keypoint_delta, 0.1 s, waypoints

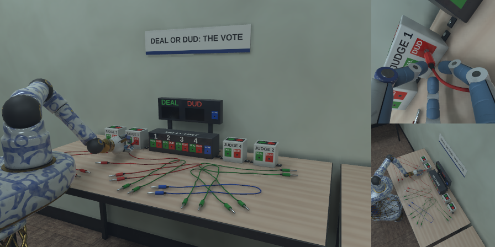R -305 449 1540, 42 26 87, -11 97 -23, 18, tips 0 -17 147, 15 9 147, -14 8 147. Base. Camera 489, 0 21 98, 100 2 0

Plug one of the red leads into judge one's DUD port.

R500500500499507498501494502t500505500i495497499m504498500 B500500500
